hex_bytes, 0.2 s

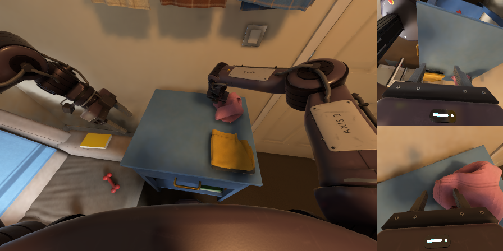R 178 525 586, 22 85 48, 91 -1 -41, 65. L -236 369 294, 50 86 1, -2 0 100, 70. Base. Camera 564, 0 80 60, 100 0 0

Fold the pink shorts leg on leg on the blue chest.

7D37F687C8008008006928008008008008008005CF800800800
